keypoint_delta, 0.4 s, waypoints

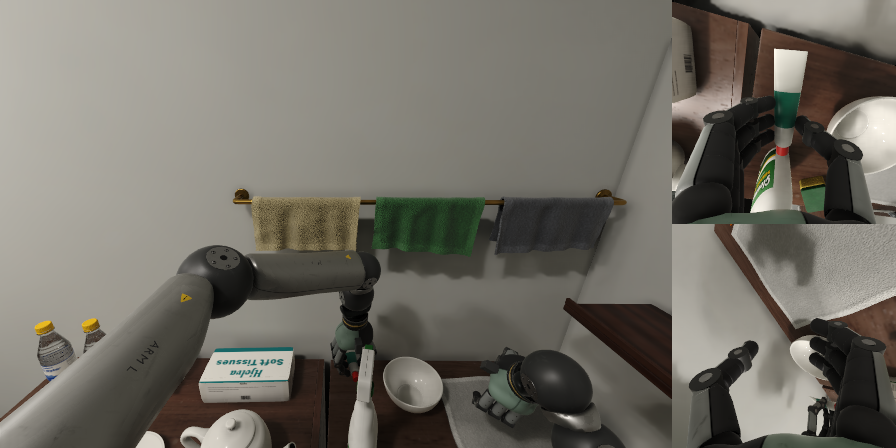R 332 510 425, 14 77 62, -49 60 -63, 60, tips 0 -40 145, 23 38 146, 0 38 146, -23 38 146. L 43 584 548, -1 99 13, 99 -1 14, 21, tips 0 21 145, 23 -18 146, 0 -18 146, -23 -17 147. Base. Head 16 20. Camera 691, 0 34 94, 100 0 0

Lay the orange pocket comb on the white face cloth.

R487526499513528474454496502t500500500i500500500m500500500r500500500 L502497499484500497514500500t500495499i500503499m500502499r500503499 B500500500
